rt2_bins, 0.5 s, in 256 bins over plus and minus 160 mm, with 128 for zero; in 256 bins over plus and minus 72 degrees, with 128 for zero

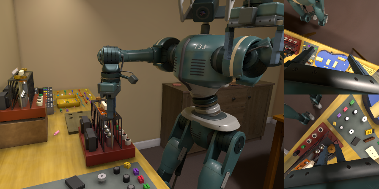R 470 -23 183, 0 0 -100, 64 77 0, 23. L 252 332 408, 0 0 -100, 0 100 0, 110. Base. Camera 767 612 437, -54 -80 -25, -83 56 2

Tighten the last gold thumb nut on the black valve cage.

0 128 128 128 127 128 28 255 128 128 128 128 128 128 0 128 128 128
